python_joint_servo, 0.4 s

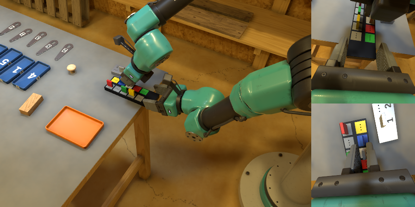R joints -13 63 61 123 -47 73, 812 -51 870, 47 -25 -85, -47 -88 0, 16. L joints -1 58 102 156 44 -11, 729 11 849, 83 -44 -34, -47 -88 0, 60. Camera 711 621 1545, 1 -64 -77, -100 -1 0
right.servo_j([-0.225, 1.104, 1.067, 2.141, -0.821, 1.278])
right.gripper.move(0.016)
left.servo_j([-0.020, 1.009, 1.789, 2.718, 0.759, -0.193])
left.gripper.move(0.060)

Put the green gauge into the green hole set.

right.servo_j([-0.220, 1.115, 0.973, 2.325, -0.909, 1.104])
left.servo_j([-0.020, 1.008, 1.789, 2.718, 0.760, -0.193])
left.gripper.move(0.048)
